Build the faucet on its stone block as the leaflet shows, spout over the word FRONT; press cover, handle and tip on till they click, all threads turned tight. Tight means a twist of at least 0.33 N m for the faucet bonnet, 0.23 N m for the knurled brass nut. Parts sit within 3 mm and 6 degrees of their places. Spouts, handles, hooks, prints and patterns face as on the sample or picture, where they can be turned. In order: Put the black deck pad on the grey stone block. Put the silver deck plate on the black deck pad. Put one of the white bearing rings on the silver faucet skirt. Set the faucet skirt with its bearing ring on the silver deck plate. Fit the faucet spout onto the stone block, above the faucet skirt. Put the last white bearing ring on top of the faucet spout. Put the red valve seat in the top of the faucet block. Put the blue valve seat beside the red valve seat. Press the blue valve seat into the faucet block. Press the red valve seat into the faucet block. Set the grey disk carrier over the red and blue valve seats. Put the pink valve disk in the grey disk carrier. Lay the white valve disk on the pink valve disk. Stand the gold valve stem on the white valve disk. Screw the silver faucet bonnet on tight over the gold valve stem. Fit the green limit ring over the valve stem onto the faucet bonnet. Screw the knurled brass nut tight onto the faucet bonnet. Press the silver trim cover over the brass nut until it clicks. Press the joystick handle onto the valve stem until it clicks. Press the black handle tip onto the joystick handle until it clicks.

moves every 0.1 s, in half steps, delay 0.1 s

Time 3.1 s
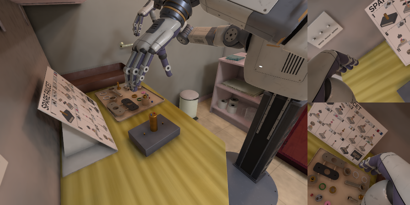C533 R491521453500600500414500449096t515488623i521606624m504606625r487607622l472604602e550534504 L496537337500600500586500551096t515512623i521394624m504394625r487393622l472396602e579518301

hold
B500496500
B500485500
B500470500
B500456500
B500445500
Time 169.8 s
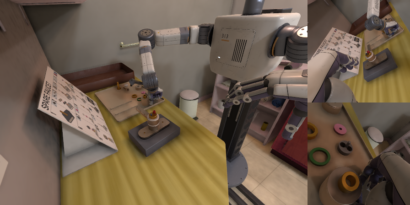C533 R491616431493600502524500597002t518533606i518558608m507543574r490540566l478539560e487534476 L553549309477595522568531434096t515512623i521394624m504394625r487393622l472396602e650543298

Rt501506497m500500497r500500497l501500497
Rt501507497i501493497m500500497r500500497
Rm500500497r500500497l501500497
Rm500500497r500500497
Rt500507497m500500497r500500497l500500498
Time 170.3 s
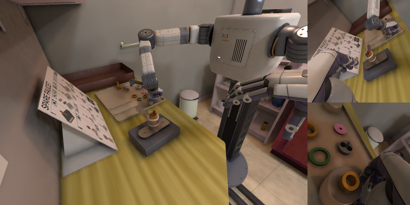C533 R491616431493600502524500597000t518535605i519556607m507544569r490540561l479539555e487534476 L553549309477595522568531434096t515512623i521394624m504394625r487393622l472396602e650543298

Rm500500497r500500497l500500498
R500498500
R500488500m500500497r500501498l500501498
R500474500
R500450500
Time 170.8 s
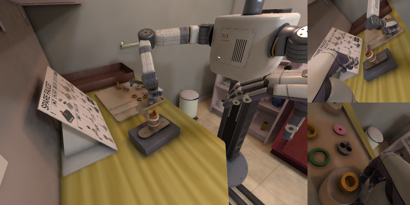C533 R491614431493600502524500597000t518535605i519557608m507544564r491540557l479540552e487533477 L553549309478595522568531434096t515512623i521394624m504394625r487393622l472396602e650543298

R500430498500502500500m500501499r499501499l500501499
R500428488500512500500e502450496
R501440476502524500500e503450478
R500460462502534498500m500501499r500502499l500501499e503466464
R500472454502540498500
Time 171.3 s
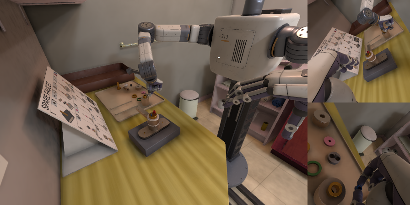C533 R491601428493600503534500594000t518535605i519557608m507545563r490541557l478541551e487525476 L553549309478595522568531434096t515512623i521394624m504394625r487393622l472396602e650543298

R500478450500542498500
R500482450500544498500
R500482448500542496500
R500482448500544496500
R500482448500542498500
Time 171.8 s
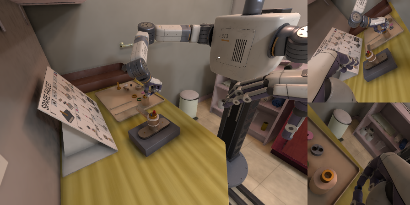C533 R491595415498600505567498574001t518535605i519557608m507545562r490543556l478542550e488525467 L553549309478595522568531434096t515512623i521394624m504394625r487393622l472396602e650543298

R500482448500542498500e505498472
R500482448500542498500
R500482448500544498500
R500484448500544498500
R500484450498542498500
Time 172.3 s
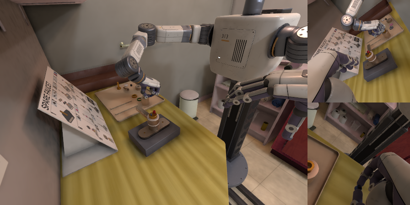C533 R491591404501600506587496549001t518535605i519557608m507545562r490543556l478542550e489525461 L553549309478595522568531434096t515512623i521394624m504394625r487393622l472396602e650543298

R500482450498542498500
R500482448498542498500
R500482448498542498500
R500482448498544498500
R500482450498544498500
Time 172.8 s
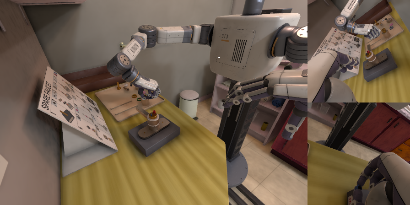C533 R492587391505600504599495516001t518535605i519557608m507545562r490543556l478542550e490527456 L553549309478595522568531434096t515512623i521394624m504394625r487393622l472396602e650543298

R502482450498544498500
R502484450498542498500e502494492
R502484450496542498500
R500482448496542498500
R500482448496544498500
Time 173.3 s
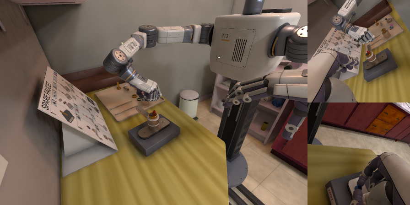C533 R492583379507600500598493481001t518535605i519557608m507545562r490543556l478542550e490526455 L553549309477595522568531434096t515512623i521394624m504394625r487393622l472396602e650542298

R500482450498544498500
R500484450498542500500e502486502
R502484450496542500500e500484498
R502486448496542500500e502482502
R502496450496544500500
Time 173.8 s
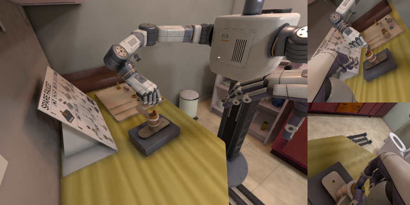C533 R492579366507600496585491448001t518535605i519557608m507545562r490543556l478542550e490524454 L553549309478595522568531434096t515512623i521394624m504394625r487393622l472396602e650543298

R500508454496542500500
R501526472498532500500
R500538488498520500500
R500532500498510500500
hold
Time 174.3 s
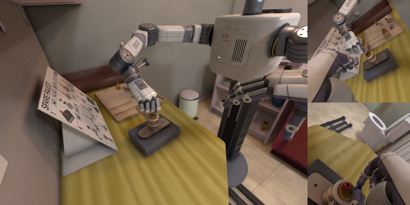C533 R492583359506600492569490428001t518535605i519557608m507545562r490543556l478542550e490525455 L553549309477595522568531434096t515512623i521394624m504394625r487393622l472396602e650543298

R500502500
Rt500506498i501492496
hold
R500500500502500500500
R500502500504500502500
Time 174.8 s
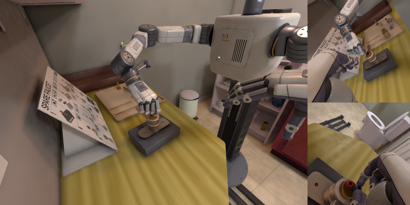C533 R492584359506599492568490427001t518535606i519556608m507545562r490543556l478542550e490526456 L553549309477595522568531434096t515512623i521394624m504394625r487393622l472396602e650543298

R500504500504500504500
R500506498
R500508500
R500508500
R500508500
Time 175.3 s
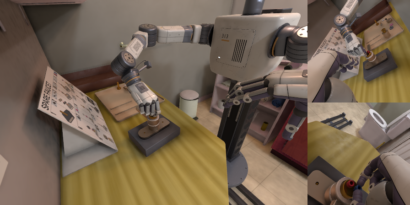C533 R492585359504600494568493427001t518535606i519556608m507545562r490543556l478542550e490525455 L553549309477595522568531434096t515512623i521394624m504394625r487393622l472396602e650543298

R500500500
hold
hold
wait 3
Ri501494496
Rt500503499i500497498
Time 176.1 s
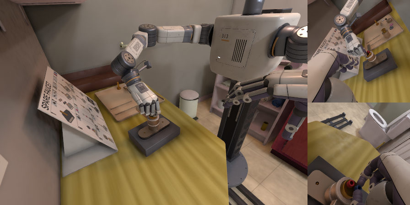C533 R492585359504600494568493427001t518535606i519556608m507545562r490543556l478542550e490526455 L553549309478595522568531434096t515512623i521394624m504394625r487393622l472396602e650543298

Rt500499500i500501500
Rt500497500i500503500
Rt500495502i499504500
Rt500492500i499509499m500499504r500499502l500499501
Rt500496500i499507500m500499506r500498506l501498505
Rm500500506r500499505l500498504
Rt500501500m500500506r500499503l501499506
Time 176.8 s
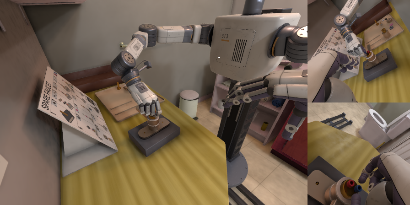C533 R492585359504600494568493427013t518527606i518565607m507544566r490541558l478541552e490526455 L553549309478595522568531434096t515512623i521394624m504394625r487393622l472396602e650543298

Rm500499505r500500502
Rm499499504r500500502l501499504
Rr500500502l500500502
Rr500500502l500500501
R500492500502500498500m500500501r500500502
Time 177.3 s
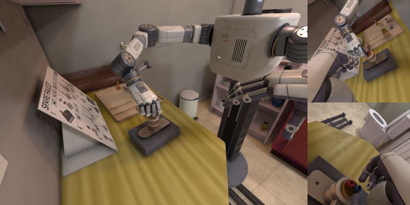C533 R492585359504600494568493427012t518528606i517566608m506543573r490541564l479539559e490526455 L553549309478595522568531434096t515512623i521394624m504394625r487393622l472396602e650543298

R498480502r500500502
R490480510506500494500
R479490523512500490500r500499501
R479500525512500490500
hold
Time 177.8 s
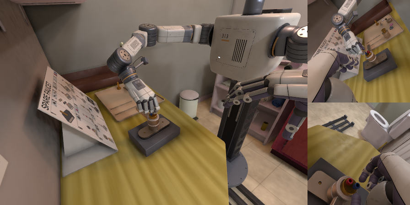C533 R490582362509600499568493427012t518528606i517566608m506543574r490540566l479539559e490525454 L553549309477595522568531434096t515512623i521394624m504394625r487393622l472396602e650543298

hold
hold
R500504500
R498510500
R498514500
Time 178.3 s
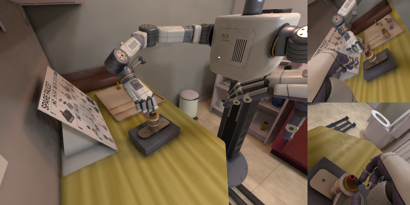C533 R489583363510599500568493427012t518528606i517566608m506543574r490540566l479539559e490526454 L553549309477595522568531434096t515512623i521394624m504394625r487393622l472396602e650543298

R500512500
R500514502
R500518502i500500501
R500520502
R498522502
